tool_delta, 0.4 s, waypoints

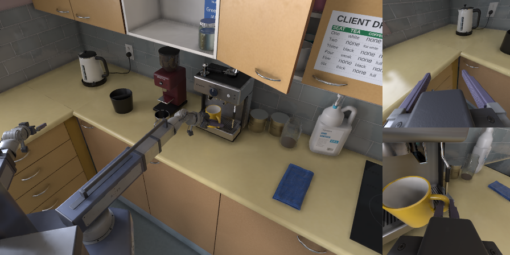R 148 868 1052, 82 47 33, 37 0 -93, 11. L -814 864 1036, -18 46 87, 98 0 20, 80. Camera 1906, 0 65 76, 100 0 0

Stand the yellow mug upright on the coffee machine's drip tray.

R513475532500498500489 L500500500500498500500
